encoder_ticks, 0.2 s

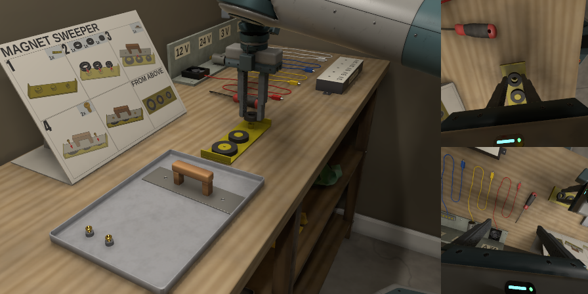R joints 116 35 -101 72 -72 100 -143, 694 -290 254, 0 0 -100, 0 100 0, 128. L joints 105 6 -108 91 105 -74 -20, 575 -65 46, 0 0 -100, -98 19 0, 38. Torso joints 627. Camera 338 875 473, 28 -83 -48, -95 -32 0
3362,2448,903,2868,1233,3189,417,128,3242,2115,820,3087,3243,1206,1822,38,627

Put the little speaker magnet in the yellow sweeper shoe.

3362,2448,903,2869,1233,3189,417,128,3238,2114,818,3087,3238,1210,1824,28,627
